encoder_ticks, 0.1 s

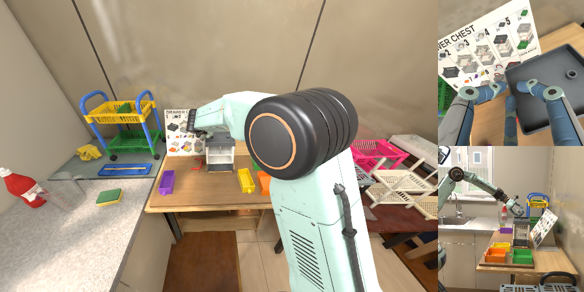R joints -14 21 92 115 -30 44, 676 52 261, 74 -27 -62, -67 -42 -61, 20, tips 0 -17 146, 16 10 146, -15 8 146. Torso joints 290. Base. Camera 53 184 653, 76 -24 -61, -30 -95 0
1891,2281,3091,3362,1707,2543,20,0,-17,146,16,10,146,-15,8,146,290,0,0,2048

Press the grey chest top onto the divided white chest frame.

1896,2304,3014,3491,1596,2422,22,0,-18,147,17,10,146,-16,9,146,290,0,0,2048
